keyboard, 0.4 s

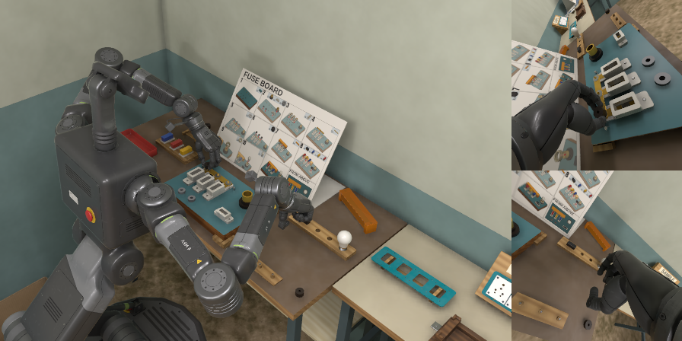R 116 1100 1157, 0 100 0, 74 0 67, 15, tips 18 25 107, 17 68 108, 6 43 74, -10 40 66, -21 39 60. L -160 1197 1563, -1 100 0, -81 -1 59, 18, tips 17 -29 124, 23 -62 125, 7 -63 125, -10 -41 57, -21 -41 52. Base. Camera 1272, 1 62 79, 100 -1 0

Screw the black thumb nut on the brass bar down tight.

L> e39 x16 thumb 0 -3 -1 index 1 1 0 middle -1 2 -1 ring -1 -1 -2 little 0 -1 -1
